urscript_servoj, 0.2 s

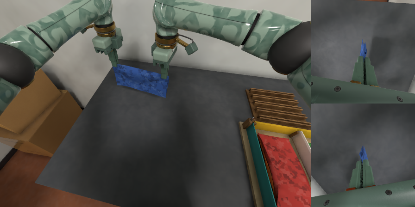R joints 103 10 -90 70 129 -113 29, 559 -34 188, 0 -1 -100, -93 38 0, 2. L joints 94 17 -72 54 120 -125 -34, 635 168 186, 0 0 -100, 93 -38 0, 2. Torso joints 289. Base. Head 0 52. Camera 161 0 518, 62 0 -79, 0 -100 0
servoj([1.7903, 0.1781, -1.5686, 1.2300, 2.2565, -1.9637, 0.5136]) # right
rq_move(250) # right
servoj([1.6447, 0.2976, -1.2556, 0.9386, 2.0912, -2.1764, -0.5893]) # left
rq_move(250) # left
set_torso([0.289])
set_base([0.000, 0.000, 0.0000])
set_head([-0.0010, 0.9060])

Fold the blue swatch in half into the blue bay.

servoj([1.8410, 0.2401, -1.6024, 1.3841, 2.3124, -1.9463, 0.7003]) # right
rq_move(252) # right
servoj([1.6613, 0.2817, -1.2521, 0.9607, 2.1370, -2.2247, -0.6239]) # left
rq_move(255) # left
set_base([0.000, 0.000, 0.0002])
